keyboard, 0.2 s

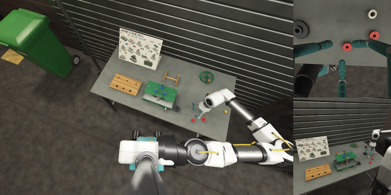R 395 1011 265, 0 100 0, 66 0 -75, 44, tips 0 -28 200, 24 14 199, -24 14 200. Base. Camera 1145, -1 93 36, 100 1 0

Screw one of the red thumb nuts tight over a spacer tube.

> d1 f35 s20 e1
